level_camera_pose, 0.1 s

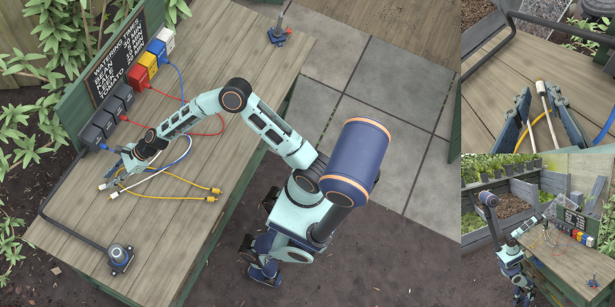R -358 1712 684, -67 70 -27, -38 0 93, 31. Base. Camera 1777, 5 90 42, 100 -6 0
R411928421433570473462500593031 B500500500

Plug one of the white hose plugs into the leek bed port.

R408932420435571474462500593031
